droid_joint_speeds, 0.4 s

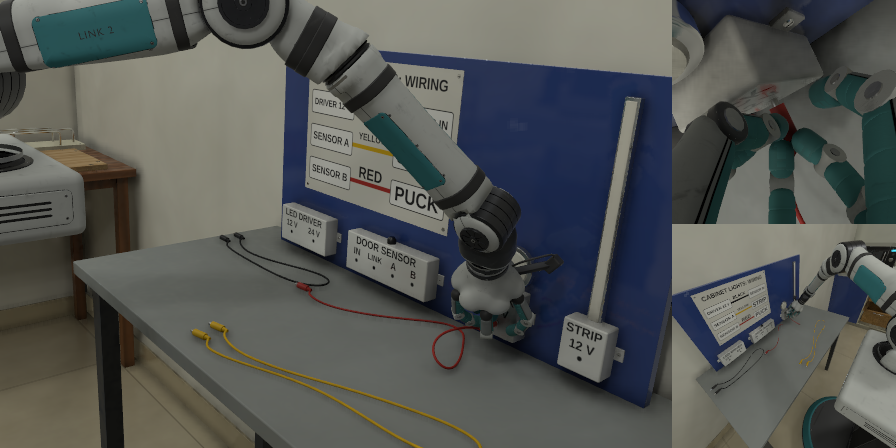R joints 37 67 67 -128 -42 -77, 714 -329 863, 51 28 -81, -85 5 -52, 7, tips 0 -9 144, 37 -11 147, 8 11 145, -8 9 145, -27 -9 146. Torso joints 752. Base. Camera -113 -912 1301, 62 73 -29, 77 -64 5

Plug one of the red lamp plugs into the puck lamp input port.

[0.05, -0.04, 0.22, 0.66, 0.09, -0.64, 1.00, 0.000, 0.000, 0.000, 0.000, 0.000, 0.000, 0.000, 0.000, 0.000, 0.000, 0.000, 0.000, 0.000, 0.000, 0.000, 0.000, 0.000, 0.000, 0.000]
